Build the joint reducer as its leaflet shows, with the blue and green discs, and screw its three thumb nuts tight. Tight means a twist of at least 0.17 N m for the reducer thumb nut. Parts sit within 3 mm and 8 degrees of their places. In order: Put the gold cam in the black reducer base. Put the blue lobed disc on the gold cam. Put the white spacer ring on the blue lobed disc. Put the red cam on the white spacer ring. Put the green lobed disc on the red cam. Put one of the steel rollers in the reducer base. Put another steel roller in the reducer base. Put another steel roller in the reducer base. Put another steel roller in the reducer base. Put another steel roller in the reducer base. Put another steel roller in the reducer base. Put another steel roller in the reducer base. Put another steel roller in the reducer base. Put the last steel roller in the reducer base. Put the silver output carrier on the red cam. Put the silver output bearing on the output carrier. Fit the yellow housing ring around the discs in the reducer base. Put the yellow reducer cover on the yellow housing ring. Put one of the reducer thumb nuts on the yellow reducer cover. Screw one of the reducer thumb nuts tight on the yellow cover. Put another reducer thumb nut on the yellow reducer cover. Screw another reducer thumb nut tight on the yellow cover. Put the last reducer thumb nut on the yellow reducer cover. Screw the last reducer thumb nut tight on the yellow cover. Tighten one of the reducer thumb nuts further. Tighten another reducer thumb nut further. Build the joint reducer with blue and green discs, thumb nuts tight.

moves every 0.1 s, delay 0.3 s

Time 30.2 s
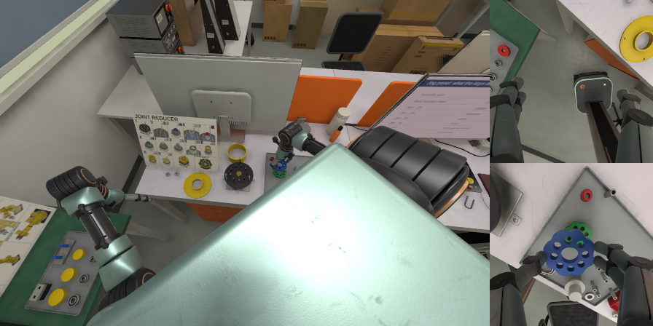C560 R537688357501600501586498551064t500458645i512539646m488539646e585614294 L392660293500600500588500547126t500575645i512426647m488426647e437622231

R441484489500525500500
R441486489501525500500
R444491489501524500500
R459507491500517500500
R474523494500510501500
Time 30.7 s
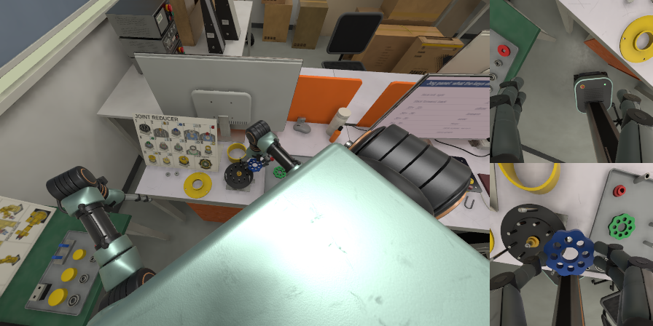C560 R509681352502600501599498511064t500458645i512539646m488539646e561625289 L392660293500600500588500547126t500575645i512426647m488426647e438622231

R489525497
R498517499
R501508499
R501502499500500500500
hold
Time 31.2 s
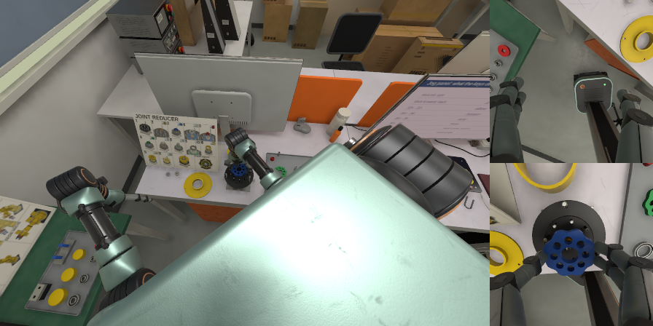C560 R493688349501600501599499489064t500458645i512539646m488539646e540628285 L392661293500600500588500547126t500575645i512426647m488426647e438622231

hold
hold
R501500499
R501502499
R501504499
